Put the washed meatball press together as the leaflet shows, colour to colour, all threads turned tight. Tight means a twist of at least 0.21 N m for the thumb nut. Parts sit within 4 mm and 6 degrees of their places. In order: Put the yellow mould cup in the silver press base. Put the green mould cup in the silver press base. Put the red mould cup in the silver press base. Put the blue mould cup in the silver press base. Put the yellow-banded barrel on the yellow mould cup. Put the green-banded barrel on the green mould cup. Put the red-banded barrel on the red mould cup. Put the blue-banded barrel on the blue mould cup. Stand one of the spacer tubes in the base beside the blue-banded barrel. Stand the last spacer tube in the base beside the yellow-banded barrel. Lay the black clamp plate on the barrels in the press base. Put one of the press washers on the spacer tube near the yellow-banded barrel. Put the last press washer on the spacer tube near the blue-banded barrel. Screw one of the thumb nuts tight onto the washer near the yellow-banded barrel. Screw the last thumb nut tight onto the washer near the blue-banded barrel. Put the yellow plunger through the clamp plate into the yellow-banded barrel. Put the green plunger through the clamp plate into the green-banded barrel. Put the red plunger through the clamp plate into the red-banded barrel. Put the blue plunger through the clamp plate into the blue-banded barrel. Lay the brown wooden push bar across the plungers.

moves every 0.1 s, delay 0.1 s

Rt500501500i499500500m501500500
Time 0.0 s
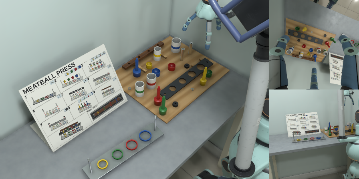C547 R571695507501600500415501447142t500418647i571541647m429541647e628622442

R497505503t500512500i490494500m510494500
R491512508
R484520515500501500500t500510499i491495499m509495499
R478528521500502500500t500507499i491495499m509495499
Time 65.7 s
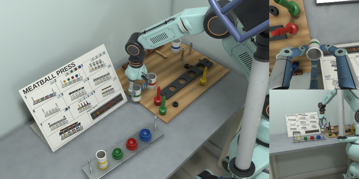C547 R501758485500600501400500491037t500473646i524513646m478513646e572649463

R486495447499499500500
R486496448499499500500
R485496448
R485495448500499500500
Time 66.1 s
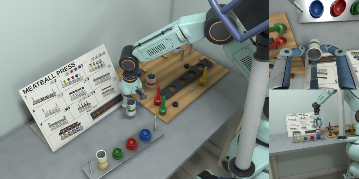C547 R495756462500600500401500490037t500473646i524513646m478513646e569649454

R485495448500498500500
R486495447499498500500
R486495448
R486496448499499500500
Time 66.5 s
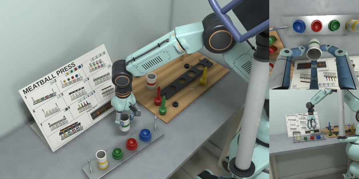C547 R490754442500600500401500488037t500473646i524513646m478513646e566650447

R486497450
R488499455
R491504468
R495511484
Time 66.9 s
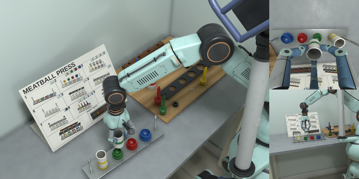C547 R484754421500600500401500487037t500474646i524513646m478513646e561654435

R498512495
hold
R500501500
R500500500500499500500
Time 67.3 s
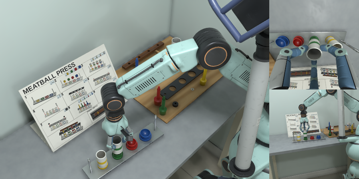C547 R483757419500600500401500487037t500474646i524513646m478513646e559656434

hold
hold
R500503501
R500506501
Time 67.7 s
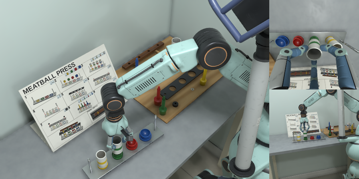C547 R483757419500600500401500486037t500474646i524513646m478513646e559656434

R500507501
R500508501
R500508500
R500508500
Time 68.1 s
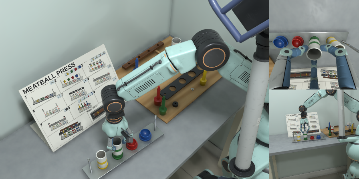C547 R483761420501600500401501486037t500473646i524513646m478513646e558657435

R500508500
R500509500
R500508500
R500506500
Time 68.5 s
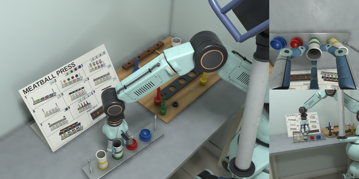C547 R483764420501600500401501486037t500474646i524513646m478513646e557658434

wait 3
Rt500508497i489495496m511494496
Rt500501500i499500500m501500500
Rt500498500i502501500m498501500
Rt500496500i503502500m497502500
Rt500490500i508504500m491505500
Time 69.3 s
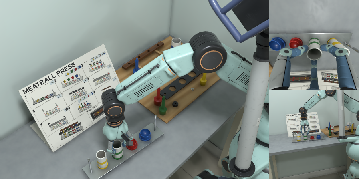C547 R483765420500600500401500486041t500472646i526514647m476514647e557659434

Ri508505500m491505500
Ri505503500
Rm497501500
hold
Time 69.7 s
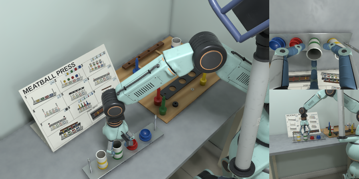C547 R483765420500600500401500486059t500462646i533519647m467519647e557659434

hold
R500494500
R500485500
R503478507
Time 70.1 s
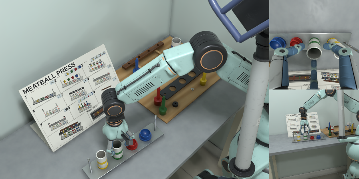C547 R483764420500600500401500486059t500462646i533519647m467518647e557659434

R509476520
R514482535
R517492545
R519499550500499500500
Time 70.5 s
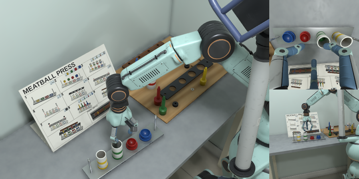C547 R489755433500600500401500486059t500462646i533519647m467518647e564651442

R520501552
R520501552
R520501552501499500500
R520501552
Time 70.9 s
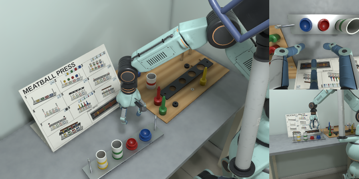C547 R497756456500600500401500485059t500462646i533519647m467518647e571646452

R521500553
R520501552500499499500
R520501552
R520501552501499500500
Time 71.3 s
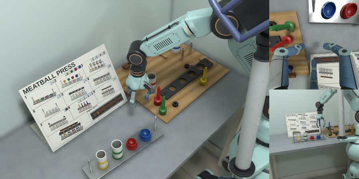C547 R506756479500600499401500483059t500462646i533519647m467518647e576645461

R520501552
R521501552
R520501552501499500500
R519501549
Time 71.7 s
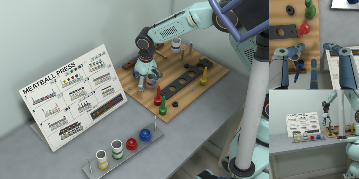C547 R515756501500600500402500482059t500462646i533519647m467518647e580646469

R518501545
R514500537
R510500526
R506500516
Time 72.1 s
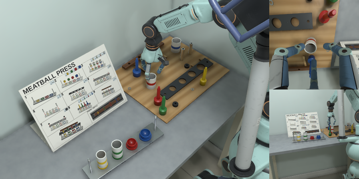C547 R521757518500600500402500482059t500462646i533519647m467518647e582648476

hold
hold
hold
R500500500
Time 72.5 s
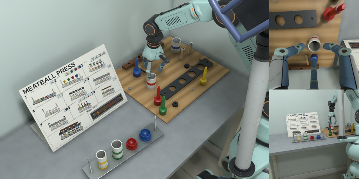C547 R522757519500600500402500482059t500462646i533519647m467518647e582648477

hold
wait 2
R499509500
R499518500
R499522500
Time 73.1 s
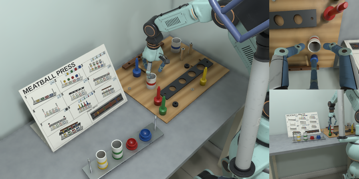C547 R521760519500600500402500482059t500462646i533519647m467518647e581650477

R500522500
R500518500
R500512500
R500505500
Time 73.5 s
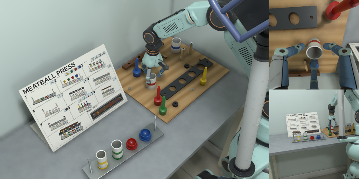C547 R521768519500600500402500482059t500462646i533519647m467518647e579652479

R500502500
hold
R500500500
Rt500505500i496498500m505498500
hold
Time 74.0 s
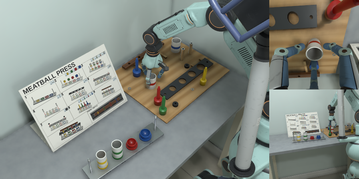C547 R521769519500600500402500482059t500462646i533519647m467518647e578653479

Ri496498500m505498500
Rt500505500i496498500m505497500
Ri496498500m505497500
Rt500504500i496498500m505497500
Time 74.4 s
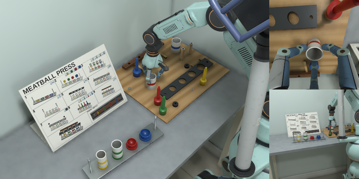C547 R521768519500600500402500482045t500470646i527516647m474515647e578653479

Rt500499500i499500500m502499500
Rt500506498i492496497m508496497
Rt500512496i485491494m515491493
Rt500517493i479488490m521488489
R500498500t500516494i480488491m520488490
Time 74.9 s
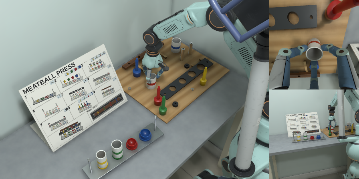C547 R521769519500600500402500482041t500471646i526515646m476514646e578653479

R500489499m519489491
R499480496
R495476482
R491478467
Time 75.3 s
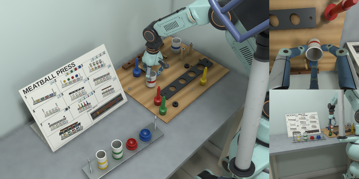C547 R521762516500600500402500482041t500472646i525515646m476513646e580649476

R488481456
R486485450
R486487448
R486488448
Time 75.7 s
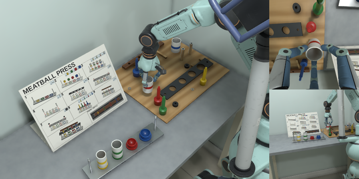C547 R515754495500600501402500482041t500472646i525515646m476513646e582643466

R486490446
R486493446
R486495447
R486496447
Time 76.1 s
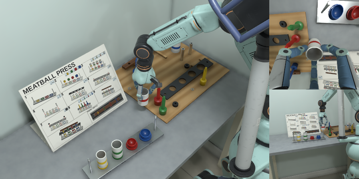C547 R509751472500600501402500482041t500472646i525515646m476513646e580640457

R485499446
R485502446
R485504446499500500500
R486504448
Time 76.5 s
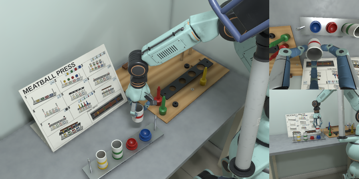C547 R503751451500600501402500482041t500472646i525515646m476513646e577641451

R487505451499500500500
R489508460i481487491
R493512475
R497514490
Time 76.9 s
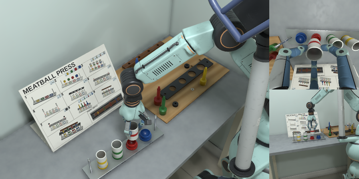C547 R498754432500600501402500482041t500472646i526515646m476513646e571644442

R500510498
hold
R500500500
hold
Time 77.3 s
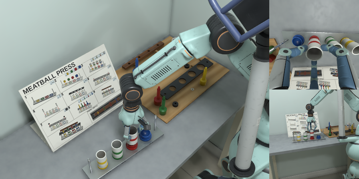C547 R498757431500600500402500482041t500472646i526514646m477513646e569646441

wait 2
R500503501
R500506501
R499507501
R499508500
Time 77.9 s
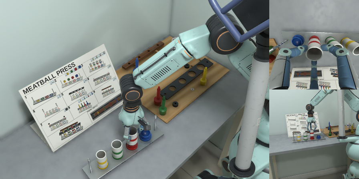C547 R498759431500600500402500482041t500472646i526514646m477513646e568647441

R500508500
R500507500
R500508500
R500509500
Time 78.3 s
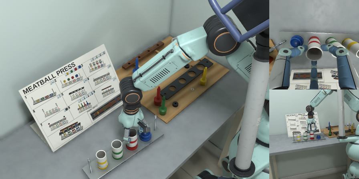C547 R498762431500600500402500482041t500472646i526514646m477513646e567648441

R500508500
R500506500
hold
R500501500
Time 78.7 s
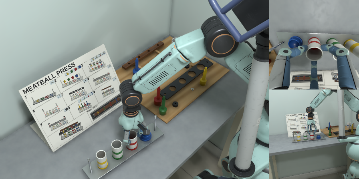C547 R498765431500600500402500482041t500472646i526514646m477513646e566649441

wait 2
Rt500512496i485490494m514492495
Rt500504499i495496499m505497499
Rt500499500i501500500m499500500
Rt500497500i503501500m498501500
Rt500495500i504502500m496502500
Rt500490500i508505500m490506500
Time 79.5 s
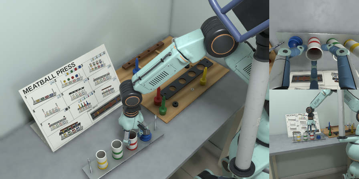C547 R498766431500600500402500482046t500469646i528516646m474515646e566649441

Rt500492500i506504500m491505500
Rm494503500
Rm498501500
hold
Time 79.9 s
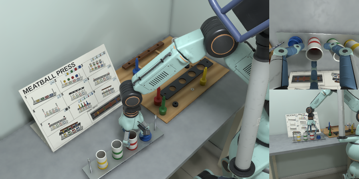C547 R498766431500600500402500482063t500460646i534520646m466519646e566649441

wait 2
R500498500
R500490500
R501481502
R503477512
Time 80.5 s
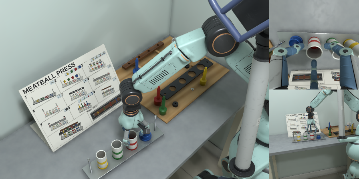C547 R498763431500600500402500482063t500460646i534520646m466519646e566649441

R504477525
R506486539
R508495549
R509500553
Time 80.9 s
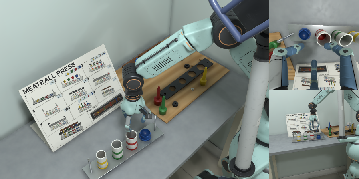C547 R500755444500600500402500482063t500460646i534520646m466519646e572644446

R509501553
R509501552
R510500553
R513500553
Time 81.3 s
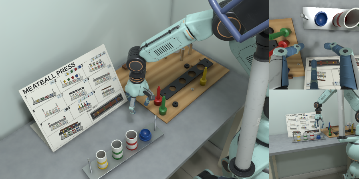C547 R504755470500600499402500482063t500460646i534520646m466519646e576644457

R515501551
R516501550
R517500550
R518500551
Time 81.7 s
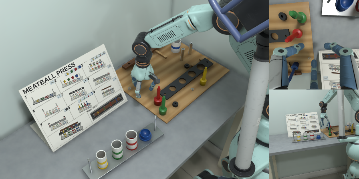C547 R511756492500600499402500482063t500460646i534520646m466519646e579645466

R519501550
R521501549
R521500548501501500500
R522501548
